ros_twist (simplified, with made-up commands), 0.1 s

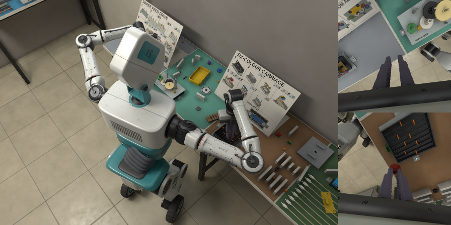R 224 -402 934, -16 -11 -98, 55 -83 0, 11. L 470 260 937, 0 0 -100, -69 -72 0, 19. Base. Camera -494 -524 2150, 47 31 -82, 48 -87 -6

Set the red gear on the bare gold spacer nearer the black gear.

right_twist: {linear: {x: 0.010, y: 0.029, z: 0.002}, angular: {x: -0.01, y: -0.04, z: -0.05}}
right_gripper: {position: 0.000}
left_twist: {linear: {x: 0.000, y: 0.000, z: 0.000}, angular: {x: 0.00, y: 0.00, z: 0.00}}
left_gripper: {position: 0.019}
cmd_vel: {linear: {x: 0.000, y: 0.000}, angular: {z: 0.00}}
